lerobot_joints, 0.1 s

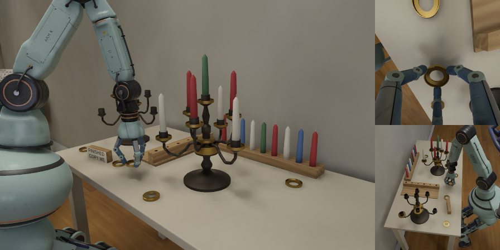R joints 48 21 140 29 15 -14, 173 -239 782, -1 0 -100, 47 -88 0, 48, tips 0 -32 146, 25 15 146, -31 18 146. Torso joints 204. Base. Camera -542 -919 1172, 82 51 -26, 52 -85 -3
{"j1.pos": 48.3, "j2.pos": 20.6, "j3.pos": 139.7, "j4.pos": 28.9, "j5.pos": 14.9, "j6.pos": -14.1, "grip.pos": 34, "thumb_x.pos": 0.0, "thumb_y.pos": -32.3, "thumb_z.pos": 146.4, "index_x.pos": 25.0, "index_y.pos": 14.6, "index_z.pos": 146.4, "middle_x.pos": -30.8, "middle_y.pos": 17.5, "middle_z.pos": 146.2, "t1.pos": 203.6, "forward.pos": 0.0, "left.pos": 0.0, "turn_left.pos": 0.0}

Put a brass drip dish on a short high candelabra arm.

{"j1.pos": 42.2, "j2.pos": 19.6, "j3.pos": 139.7, "j4.pos": 27.5, "j5.pos": 14.6, "j6.pos": -7.2, "grip.pos": 24, "thumb_x.pos": 0.0, "thumb_y.pos": -25.7, "thumb_z.pos": 144.6, "index_x.pos": 17.0, "index_y.pos": 10.2, "index_z.pos": 143.4, "middle_x.pos": -22.2, "middle_y.pos": 12.1, "middle_z.pos": 143.5, "t1.pos": 203.6, "forward.pos": 0.0, "left.pos": 0.0, "turn_left.pos": 0.0}
